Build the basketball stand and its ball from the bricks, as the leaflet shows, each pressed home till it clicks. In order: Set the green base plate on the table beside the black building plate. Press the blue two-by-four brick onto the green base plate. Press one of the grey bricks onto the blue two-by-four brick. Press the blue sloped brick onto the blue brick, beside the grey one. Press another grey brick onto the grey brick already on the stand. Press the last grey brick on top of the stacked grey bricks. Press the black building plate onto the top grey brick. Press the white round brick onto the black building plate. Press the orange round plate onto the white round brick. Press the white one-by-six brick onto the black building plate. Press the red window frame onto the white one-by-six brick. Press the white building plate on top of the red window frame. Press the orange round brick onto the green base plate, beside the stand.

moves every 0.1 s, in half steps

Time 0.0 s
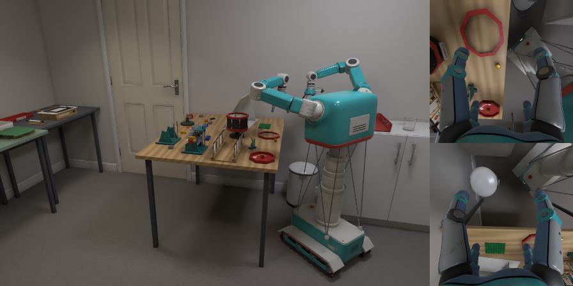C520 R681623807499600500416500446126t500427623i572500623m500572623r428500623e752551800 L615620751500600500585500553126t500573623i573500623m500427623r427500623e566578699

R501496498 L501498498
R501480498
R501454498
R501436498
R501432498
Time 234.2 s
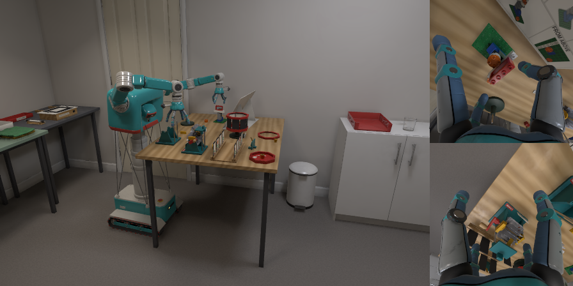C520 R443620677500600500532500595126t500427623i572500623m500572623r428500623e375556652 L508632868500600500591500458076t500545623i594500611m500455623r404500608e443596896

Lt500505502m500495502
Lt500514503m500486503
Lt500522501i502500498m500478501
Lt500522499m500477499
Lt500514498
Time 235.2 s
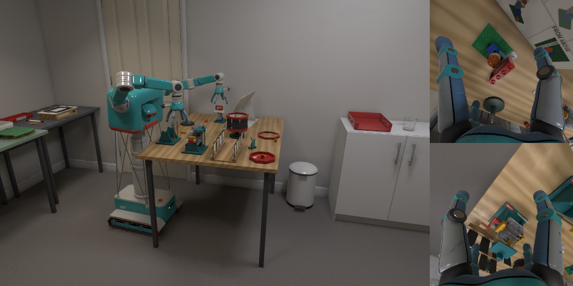C520 R443620677500600500532500595126t500427623i572500623m500572623r428500623e375556652 L508632868500600500591500458126t500572623i592500612m500428623r404500608e443596896

L487490474500496500500t500488500
L480486464500494500500t500490500m500510500e499490501
Re501498501 L477484458500492500500t500493500m500510500e499482499
L474482455500492500500t500495500m500511500
L473484451500492500500t500495500m500510500
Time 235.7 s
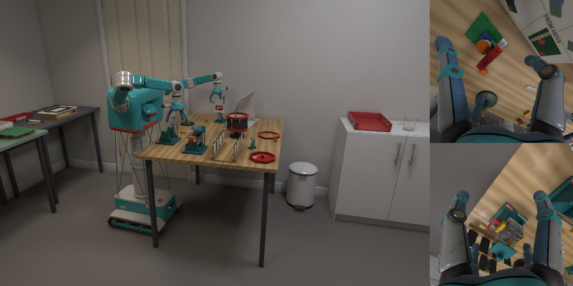C520 R443621677500600500532500595126t500427623i572500623m500572623r428500623e376556652 L503629858500600501593500463097t500556624i592500612m500445624r404500609e444594896

L472486444499490499500t500495500m500510500e506488492
L468488440499490499500t500493500m500511498e507486490
L469494444500490500500t500492500m500511495e509494489
L472502447499490501500t500492499m500512491e513500485
L472512447499490501500t500492498m500512489
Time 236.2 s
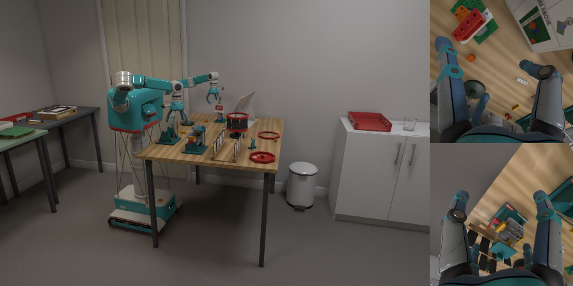C520 R443620677500600500532500595126t500427623i572500623m500572623r428500623e376556652 L495627842500600500596500472071t500546623i592500612m500462619r404500609e446592893

L471522445500488500500t500493497m500511492
L473526451500488500500t500491494m500511495
L477528458500490500500t500489491m500511498
L481534465500492500500t500488491m500506499
L481540468500492500500t500490494m500505500
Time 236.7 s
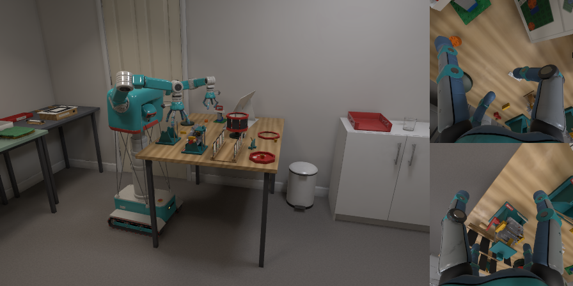C520 R443620677500600500532500595126t500427623i572500623m500572623r428500623e375556652 L489635830500600501598500482041t500532614i592500612m500477611r404500609e449596889

L481548465500492500500t500493497m500503500
L480554464500490500500t500495499
L481550465499490499500t500495500
L483546470497492500500t500495500
L481550468500492500500t500496499m500503499r501500501
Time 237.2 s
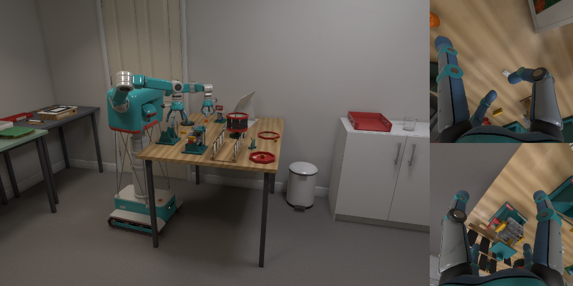C520 R443620677500600500532500595126t500427623i572500623m500572623r428500623e375556652 L484649821500600500600500490029t500522611i592500612m500480611r404500609e452603885

L480552464500490500500t500494497i502500498m500507496r503500503
L481550465500490500500t500499499i504500497m500502499r501500500
L484544468500492500500t500500501m500498501r499500499
L484540471500492500500i503500497
L485538475500492500500i503500497r497500497
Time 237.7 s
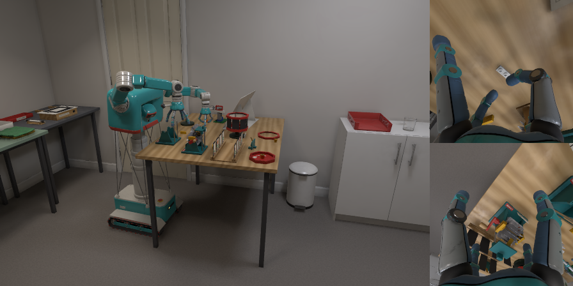C520 R443620677500600500532500595126t500427623i572500623m500572623r428500623e375556652 L479663811500600500600500499024t500519611i594500611m500482610r406500610e454611879

L486532480500494500500i503500497
L491524484499496499500i502500498
L493512490r497500497
hold
Li502500498
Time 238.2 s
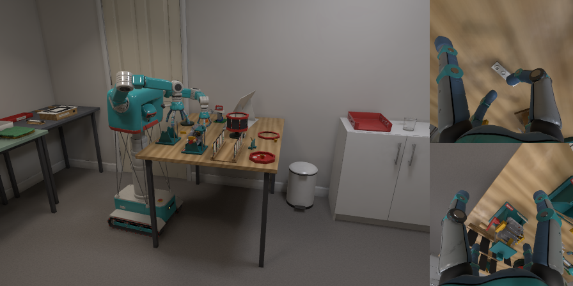C520 R443620677500600500532500595126t500427623i572500623m500572623r428500623e375556652 L477669808500600500600500502026t500520611i592500612m500480611r406500610e455615877

Li504500496
L501498501
L509502497
L513508493500502500500
L509524495
L501534499
